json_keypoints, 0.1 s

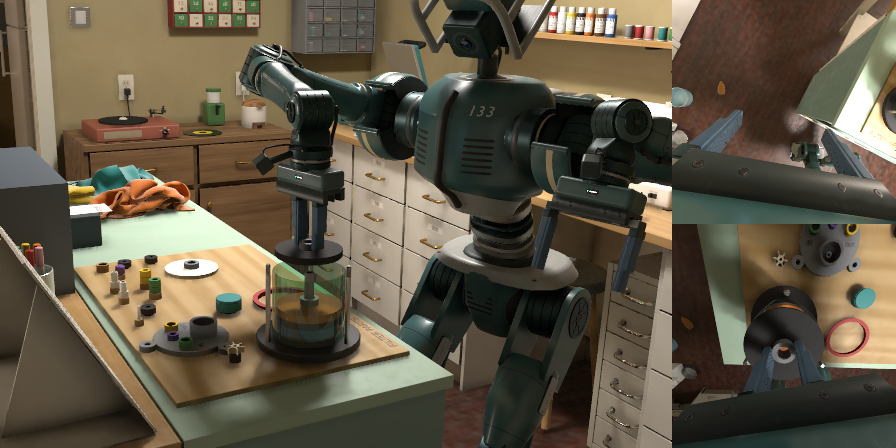R 471 -9 190, -1 -1 -100, 1 -100 1, 30. L 359 407 220, 34 0 -94, -1 -100 0, 110. Base. Camera 1332 928 575, -67 -69 -27, -72 70 2
{"right": {"points": [471.2, -8.1, 309.8, 470.4, 16.2, 189.6, 470.7, -34.1, 190.0]}, "left": {"points": [317.9, 407.3, 332.9, 359.0, 342.0, 220.3, 359.6, 472.0, 220.3]}, "base": [0.0, 0.0, 0.000]}

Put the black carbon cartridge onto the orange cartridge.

{"right": {"points": [470.1, -10.3, 291.1, 468.7, 11.5, 171.1, 468.6, -32.3, 171.2]}, "left": {"points": [318.1, 407.0, 332.6, 359.1, 341.8, 220.0, 359.7, 471.8, 219.9]}}
